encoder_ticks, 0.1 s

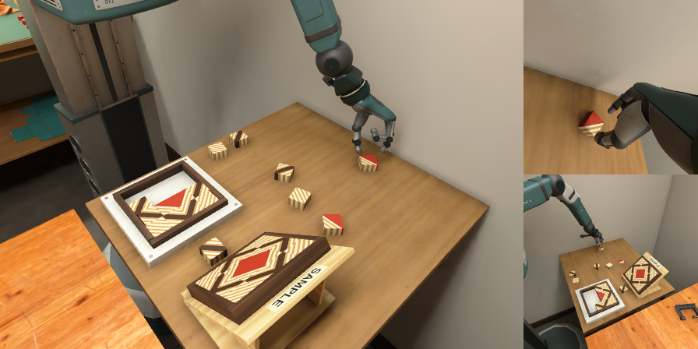R joints -26 74 79 -11 -22, 644 291 59, 16 -17 -97, 72 69 0, 27, tips 15 17 124, 15 76 126, 7 44 74. Torso joints 899. Base. Camera 913 -381 575, -51 54 -67, 73 68 0
1748,2886,2941,1922,1796,27,15,17,124,15,76,126,7,44,74,899,0,0,2048

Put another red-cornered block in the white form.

1747,2902,2930,1916,1797,27,15,18,124,15,76,126,7,44,73,899,0,0,2048
